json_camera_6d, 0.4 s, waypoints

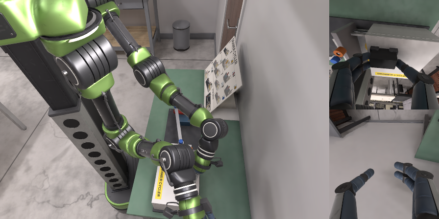R 124 347 530, 47 84 26, 18 -38 91, 45, tips 0 -31 145, 12 31 147, -12 30 146. L 97 246 795, -26 56 78, -15 78 -61, 51, tips 0 32 145, 12 -36 147, -12 -36 147. Base. Camera 901, -8 -64 -76
{"right": {"position": [0.124, 0.347, 0.530], "rotation": [-0.866, 0.377, 0.330, 0.178, -0.383, 0.906], "gripper": 0.045, "thumb": [0.000, -0.031, 0.145], "index": [0.012, 0.031, 0.147], "middle": [-0.012, 0.030, 0.146]}, "left": {"position": [0.097, 0.246, 0.795], "rotation": [0.954, 0.274, 0.124, -0.145, 0.780, -0.608], "gripper": 0.051, "thumb": [0.000, 0.032, 0.145], "index": [0.012, -0.036, 0.147], "middle": [-0.012, -0.036, 0.147]}, "base": [0.000, 0.000, 0.000]}

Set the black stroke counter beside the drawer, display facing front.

{"right": {"position": [0.124, 0.347, 0.530], "rotation": [-0.866, 0.377, 0.329, 0.178, -0.384, 0.906], "gripper": 0.045, "thumb": [0.000, -0.031, 0.145], "index": [0.012, 0.031, 0.146], "middle": [-0.012, 0.031, 0.146]}, "left": {"position": [0.098, 0.248, 0.797], "rotation": [0.954, 0.273, 0.124, -0.145, 0.781, -0.608], "gripper": 0.059, "thumb": [0.000, 0.036, 0.145], "index": [0.012, -0.039, 0.147], "middle": [-0.012, -0.039, 0.147]}, "base": [0.000, 0.000, 0.000]}
